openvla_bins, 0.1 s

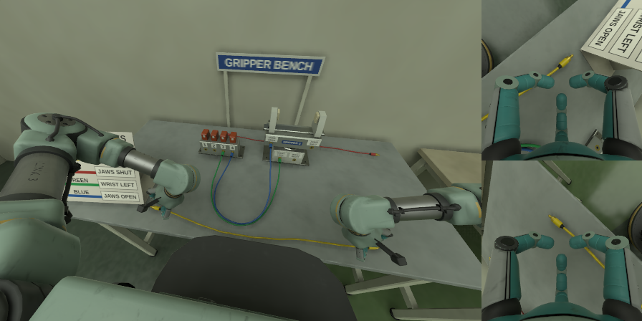R 396 255 511, 57 57 59, -82 38 43, 27, tips 0 -22 132, 19 11 132, -19 10 133. L -290 159 601, -55 46 69, -80 -53 -28, 27, tips 0 21 133, 18 -11 133, -19 -11 133. Base. Camera 622, 0 -69 -73

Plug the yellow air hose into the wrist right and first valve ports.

137 134 135 128 128 128 49 128 128 128 128 128 128 128 128 128 121 133 136 128 128 128 49 128 128 128 128 128 128 128 128 128 128 128 128
